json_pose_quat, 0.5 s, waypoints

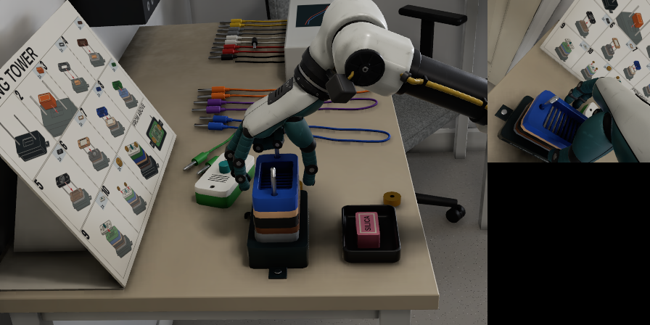R 571 -290 951, -1 -3 -100, 99 -12 0, 70, tips 15 4 125, 24 89 126, 6 89 125, -10 40 62, -22 39 57. Base. Camera 599 523 1441, 1 -87 -50, -100 3 -8
{"arm": {"position": [0.571, -0.290, 0.951], "rotation": [0.009, 0.747, 0.665, -0.013], "gripper": 0.070, "thumb": [0.015, 0.004, 0.125], "index": [0.024, 0.089, 0.126], "middle": [0.006, 0.089, 0.125], "ring": [-0.010, 0.040, 0.062], "little": [-0.022, 0.039, 0.057]}, "base": [0.000, 0.000, 0.000]}

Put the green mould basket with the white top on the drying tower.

{"arm": {"position": [0.573, -0.294, 1.010], "rotation": [0.008, 0.748, 0.663, -0.011], "gripper": 0.069, "thumb": [0.015, 0.005, 0.125], "index": [0.023, 0.089, 0.126], "middle": [0.006, 0.090, 0.125], "ring": [-0.010, 0.040, 0.066], "little": [-0.021, 0.039, 0.060]}}
